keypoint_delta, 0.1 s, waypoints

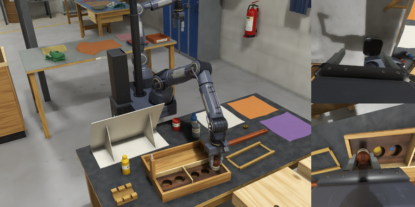R 255 981 1162, -1 100 0, -93 -1 -36, 39. L 146 577 2228, 0 100 0, 40 0 -92, 110. Base. Camera 1060, -2 48 88, 100 4 0

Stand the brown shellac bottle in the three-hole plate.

R500500500514500506486500495 L500500500500500500500500500 B500500500
